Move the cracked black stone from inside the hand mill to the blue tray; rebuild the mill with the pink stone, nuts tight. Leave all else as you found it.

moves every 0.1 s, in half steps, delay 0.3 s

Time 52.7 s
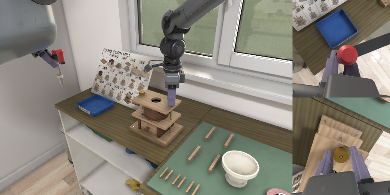C530 R521605426500600499483499401035e554494376 L392584482557582507512500401015e293501439

R501502503500610500500
R500502500500610500500e502512492
R500500500500610500500
R499500502500610500500
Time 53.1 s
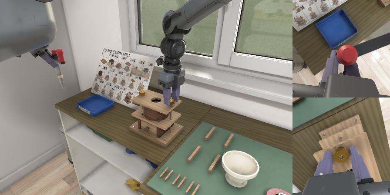C530 R521606426500600499416499446035e555496374 L392584482557582507512500401015e293500439

R500500500500608500500e500508496
R500500500500608500500
R499500502500610500500
R500502500500610500500
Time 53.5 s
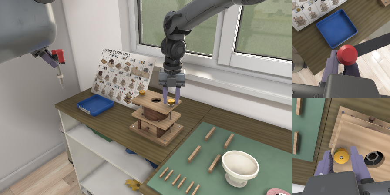C530 R521606426499600500404499527035e555500372 L392584482557582507512500401015e293500439

R500502500500610500500e500504500
R500500500500610500500
R499498502500608500500
R500500500498610499500
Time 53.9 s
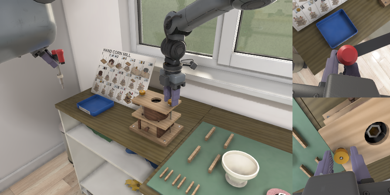C530 R521606426499600501454499589035e555502371 L392584482557582507512500401015e293500439

R502502501498610499500
R500502500500610500500
R500502500500606500500e501506494
R500500500500594500500
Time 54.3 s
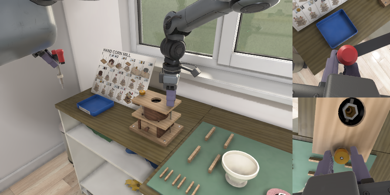C530 R521606426500600500535500594035e555503370 L392583482557582507512500401015e293501439

R499500502500576500465
R500502500500544500500
R500500500
hold
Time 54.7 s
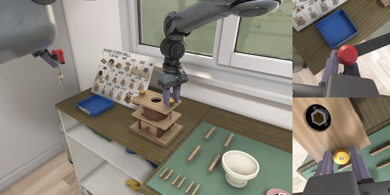C530 R521606426501600500589499545035e555505369 L392583482557582507512500401015e293501439

hold
hold
R499498502500496500500
R499498502500474500500
R499498502500446500500e502492501
